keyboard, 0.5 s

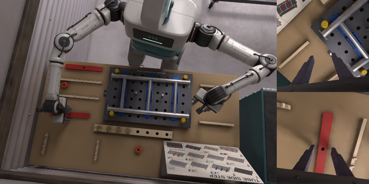R -410 1260 181, 0 100 0, 7 0 100, 53. L 325 1159 211, 0 100 0, -79 0 61, 56. Base. Camera 2110, -1 97 24, 100 1 0

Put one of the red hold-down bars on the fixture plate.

R> f11 x40
